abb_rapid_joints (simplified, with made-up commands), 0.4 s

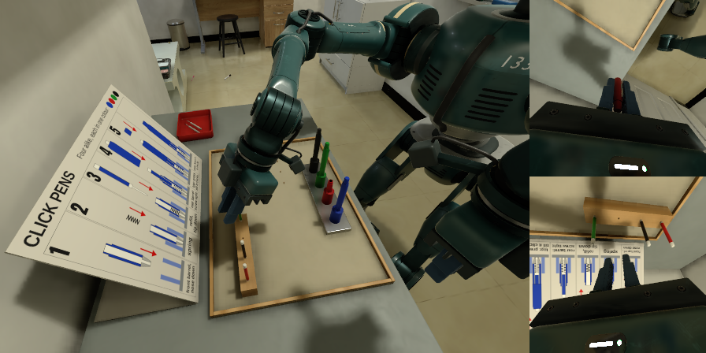R joints 102 11 -104 62 -100 69 -123, 666 -66 131, 49 -5 -87, 4 100 -3, 18. L joints 106 42 -88 91 102 -102 135, 486 210 199, 1 0 -100, -99 10 -1, 14. Torso joints 256. Base. Camera 737 210 503, -34 -61 -72, -85 52 -3
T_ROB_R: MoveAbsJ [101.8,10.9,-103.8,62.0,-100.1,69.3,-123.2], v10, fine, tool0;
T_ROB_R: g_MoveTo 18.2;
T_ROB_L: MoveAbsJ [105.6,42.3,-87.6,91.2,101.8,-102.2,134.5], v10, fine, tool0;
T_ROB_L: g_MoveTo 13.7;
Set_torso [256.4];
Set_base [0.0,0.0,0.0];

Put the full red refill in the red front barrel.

T_ROB_R: MoveAbsJ [98.2,-3.7,-98.5,40.5,-93.9,67.6,-144.0], v300, fine, tool0;
T_ROB_L: g_MoveTo 7.8;
